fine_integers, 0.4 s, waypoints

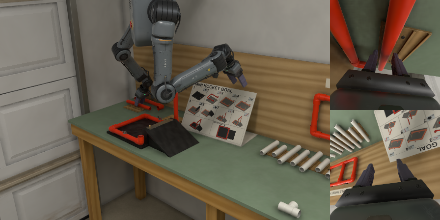R 429 -86 357, 52 22 -83, -39 92 0, 64. L -45 644 33, -29 38 -88, -80 -60 0, 40. Base. Camera -176 -1722 873, 12 93 -36, 99 -15 -4
42908,-8648,35694,-5068,25002,1555,6405,-4499,64354,3316,-25433,12797,6473,4041,0,0,0

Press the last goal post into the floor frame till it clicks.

42909,-8649,35686,-5069,25004,1555,6405,-4530,64424,3163,-25434,12787,6463,41,0,1,0
